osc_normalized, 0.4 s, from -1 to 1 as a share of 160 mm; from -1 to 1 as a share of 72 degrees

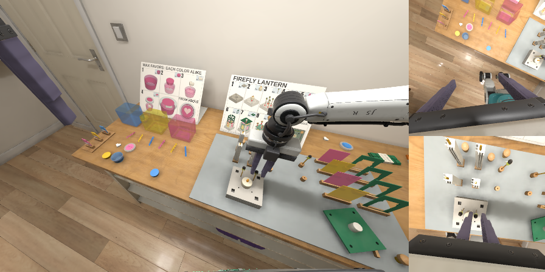R 390 -202 112, -3 -2 -100, -37 -93 2, 24. L 331 290 403, 0 0 -100, 18 -98 0, 128. Base. Camera 151 -3 543, 70 -3 -72, -4 -100 0

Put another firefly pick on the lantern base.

[0.190, -0.187, 0.217, 0.001, -0.001, -0.228, 0.62, 0.000, 0.000, 0.000, 0.000, 0.000, 0.000, -1.00, 0.000, 0.000, 0.000]
